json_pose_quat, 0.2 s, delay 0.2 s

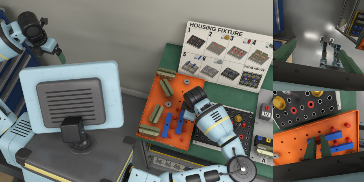R 447 -323 102, 0 0 -100, -100 2 0, 12. L 414 293 361, 0 0 -100, 0 -100 0, 110. Base. Camera -37 -343 1294, 40 22 -89, 35 -93 -8
{"right": {"position": [0.447, -0.323, 0.102], "rotation": [0.003, -0.700, 0.715, 0.001], "gripper": 0.012}, "left": {"position": [0.414, 0.293, 0.361], "rotation": [0.000, 1.000, 0.001, 0.000], "gripper": 0.110}, "base": [0.000, 0.000, 0.000]}

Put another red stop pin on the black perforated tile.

{"right": {"position": [0.450, -0.411, 0.123], "rotation": [0.001, -0.718, 0.696, -0.002], "gripper": 0.000}}
